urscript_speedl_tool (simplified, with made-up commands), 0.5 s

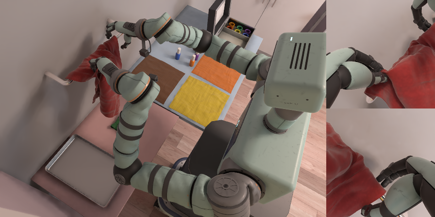R -105 565 598, -39 90 18, -82 -43 37, 44, tips 12 11 105, 18 67 105, 4 68 106. L -128 537 427, -38 86 34, 64 52 -56, 0, tips 15 -50 101, 18 -61 105, 3 -57 104. Base. Camera 969, 9 86 51, 99 -11 0

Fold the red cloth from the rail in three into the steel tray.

right: speedl(in_tool([0.000, -0.024, 0.033, 0.00, 0.00, 0.00]), a=5)
right: rq_move(116)
right: set_thumb([0.000, 0.000, 0.000])
right: set_index([0.000, -0.002, 0.000])
right: set_middle([0.000, 0.000, 0.000])
left: speedl(in_tool([-0.006, -0.020, 0.010, -0.03, 0.01, 0.00]), a=5)
left: rq_move(255)
left: set_thumb([0.000, 0.000, 0.000])
left: set_index([0.000, 0.000, 0.000])
left: set_middle([0.000, 0.000, 0.000])
set_base([0.000, 0.000, 0.000])
